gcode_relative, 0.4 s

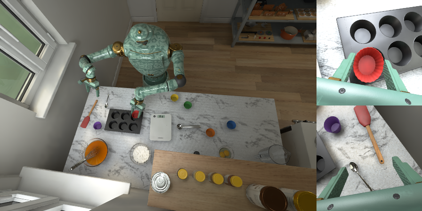R 517 -392 1013, 47 -17 -87, -36 -93 -1, 91. L 638 -31 945, 52 -27 -81, -45 -90 1, 56. Base. Camera 1008 290 2055, -38 -12 -92, -12 99 -8

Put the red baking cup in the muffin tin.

T2 G91 G1 X6.8 Y-15.8 Z-19.8 A0.0 B0.0 C0.0 S55.0
